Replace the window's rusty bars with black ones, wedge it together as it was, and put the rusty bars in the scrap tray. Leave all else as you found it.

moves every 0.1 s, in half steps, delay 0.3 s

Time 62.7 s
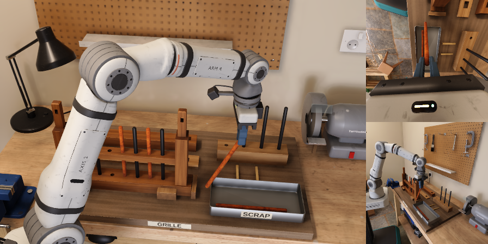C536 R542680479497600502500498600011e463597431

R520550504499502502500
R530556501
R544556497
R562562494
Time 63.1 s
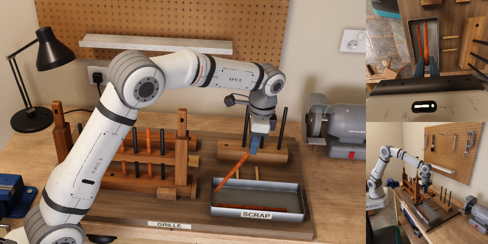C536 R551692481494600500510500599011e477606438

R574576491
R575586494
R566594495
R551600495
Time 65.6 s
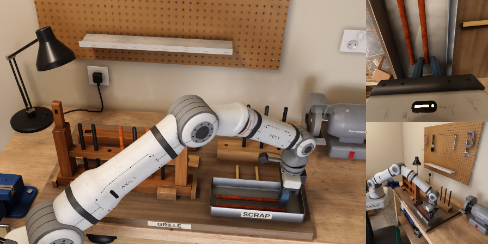C536 R577735479493600501510500599018e505636445

R486440514504484493500
R479420519505476488500
R472404524506472484500
R470400530507470482500
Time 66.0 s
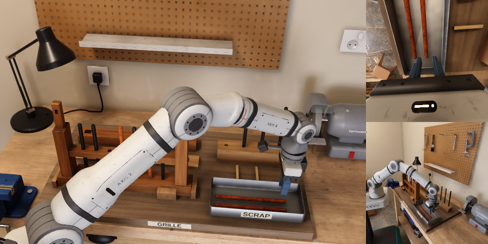C536 R576722480497600502504498600030e499628444

R471406535507470482500
R470414543506468484500
R468422551506468484500
R467432559507468482500
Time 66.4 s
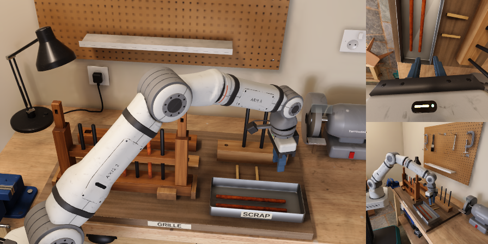C536 R569701487509599507481495598030e486614442

R466446570507468482500
R465460583507470482500
R465474596507470482500
R464488600506470484500
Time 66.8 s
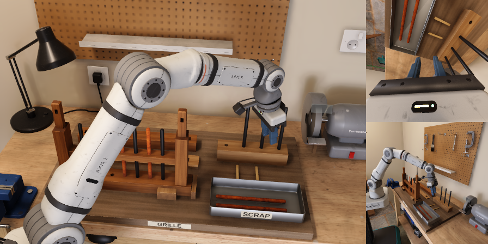C536 R563687497518597514460495592030e478608441

R466496594507472485500
R475500581506474487500
R483502558505480488500
R490506541504488493500
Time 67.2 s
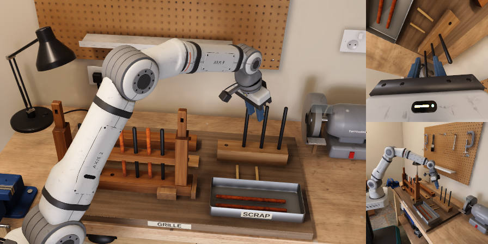C536 R555683520527593524438498579030e471606448

R497516532503492497500
R504530529
R508538525
R507532516
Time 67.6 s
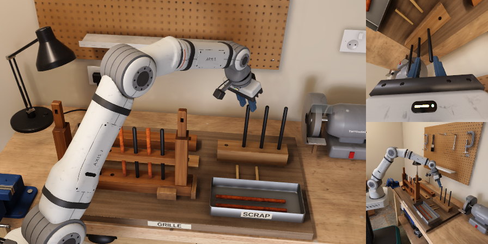C536 R553684531530591529430500571030e471608452

R506520508
hold
hold
hold
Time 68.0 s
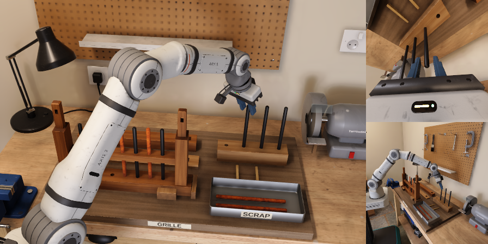C536 R554691535529591529429500571030e473612455

hold
hold
R500500500500500500470
hold
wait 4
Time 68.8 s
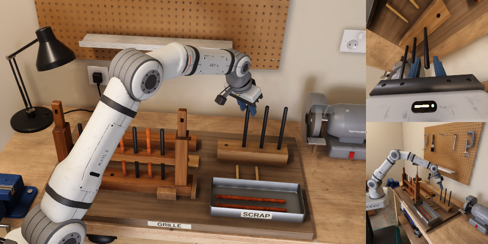C536 R555691535530591530429500571030e473612456

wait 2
R500494500
R500482500
R501458498
R500434497
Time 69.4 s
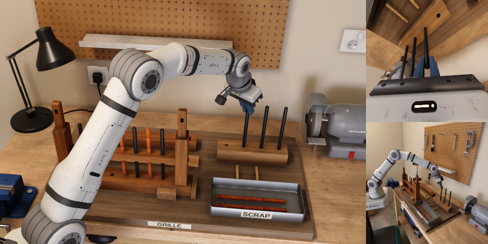C536 R555691535529591529429500571011e473612456

R491424495
R479430491
R457442483501498498500
R430458471500494500500
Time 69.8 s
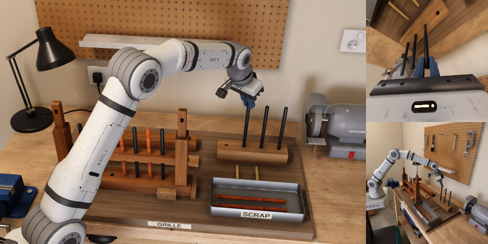C536 R555681534529591529429500571011e471610454

R412466462500494500500
R405468458500494500500
R404470460500492500500
R402470461499492502500
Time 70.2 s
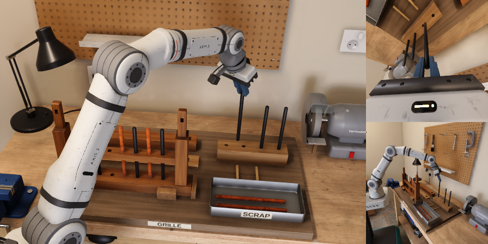C536 R546671531529591530428500569011e464603448

R403472464499494502500
R399472469500494500500
R397476474500492500500
R394478480499492502500
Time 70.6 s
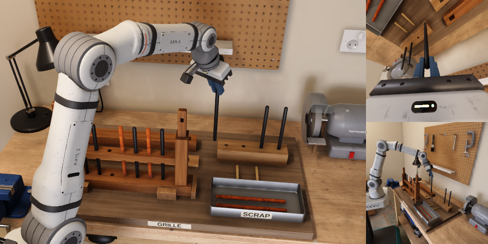C536 R522664522528591532424500565011e446592432

R394480488499494502500
R394482493500494500500
R392484496500492500500
R392486496500492500500
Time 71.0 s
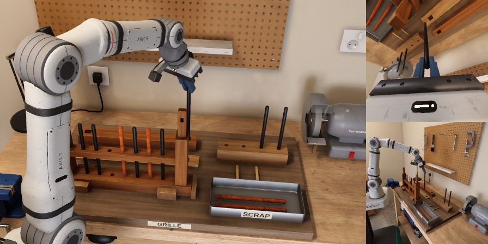C536 R502660517526591533421500562011e436589423

R393486498500492503500
R390486498500492503500
R393486492500494500500
R397488480500494500500
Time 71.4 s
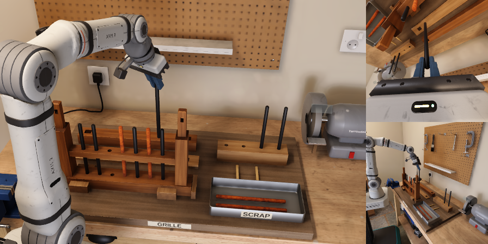C536 R479657516525591534418501558011e428588412

R412494462500494503500
R435502441
R458506437
R477504452500500500500
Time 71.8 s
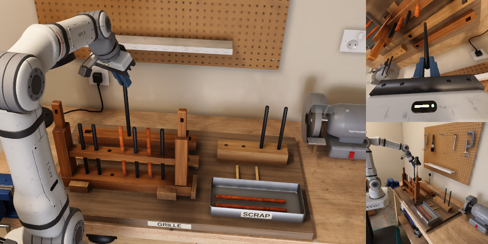C536 R454654513523591535415501553011e426588400

R490502474
hold
hold
hold
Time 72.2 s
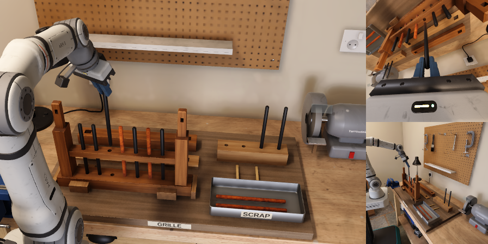C536 R446655502522591536415500553011e425589390

hold
R498506499
R498516499
R498522499
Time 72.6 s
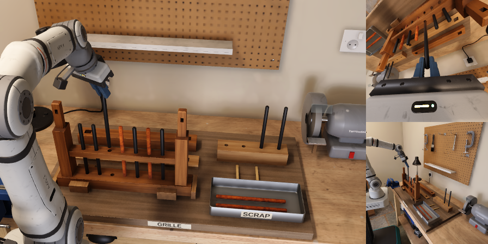C536 R446655501522591536415500553011e425590389

R500526497
R500540500
R500556500
R500572500
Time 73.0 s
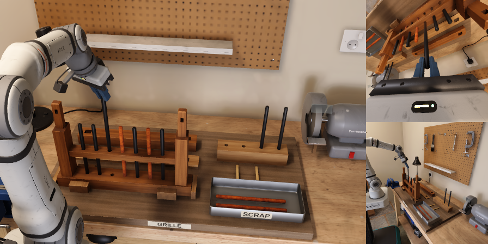C536 R445659501522591536415500552011e426590389

R500580500
R500570500
R500554500
R498542499
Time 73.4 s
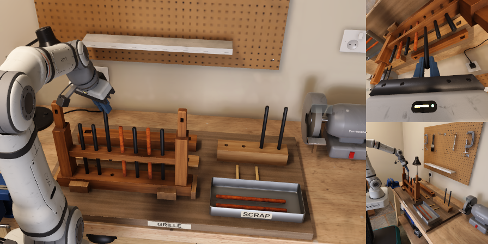C536 R445673501522591536415500553011e426589393

R498534499
R500528500
R501522498
R501512498
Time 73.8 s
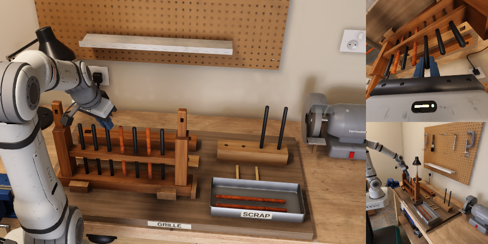C536 R445685501522591536415500553011e426588398

hold
hold
R500502500500500500510
hold
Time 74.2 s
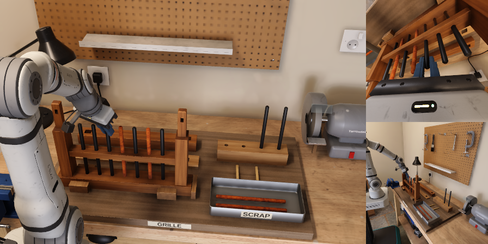C536 R445688501522591536415500553011e426588400

hold
hold
R498498499
R497488495
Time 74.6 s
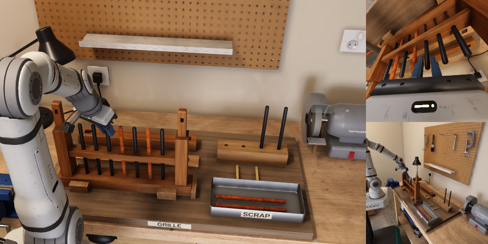C536 R445689501522591536415500553021e426588400

R495474491
R494456482
R499450479500500500504
R523464485
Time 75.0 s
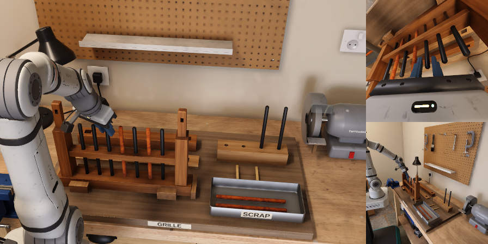C536 R445687500522591536415500553021e426588399

R548488495
R552514506
R540530512498500499500
R523534513
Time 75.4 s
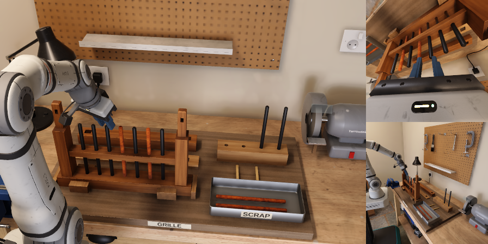C536 R449679496522591536415500552025e424589391

R511528512
R505516507
hold
hold
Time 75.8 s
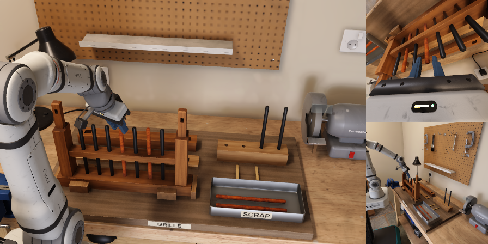C536 R455685499522591535415500552025e425588398

hold
R500500500500500500475
hold
hold
hold
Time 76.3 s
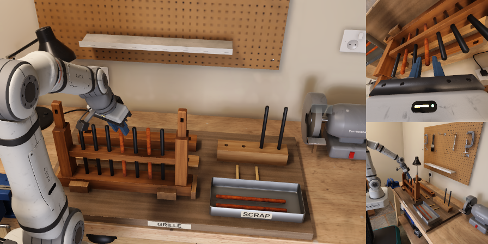C536 R455686499522591535415500552025e425588399

hold
hold
R500492500
R500480500
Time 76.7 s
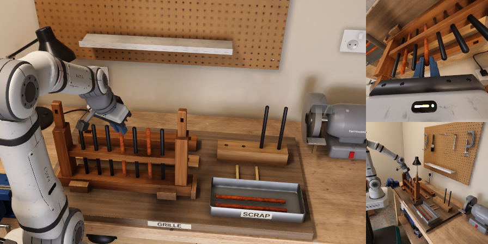C536 R455686499522591535415500552011e425588399

R500456500
R498430499
R498410499
R500394500
R501392498
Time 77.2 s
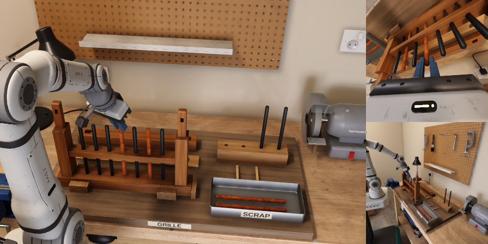C536 R455679499522591535415500552011e424589395

R501402496
R502426491500502500500
R504456483500504500500
R508480468500508503500
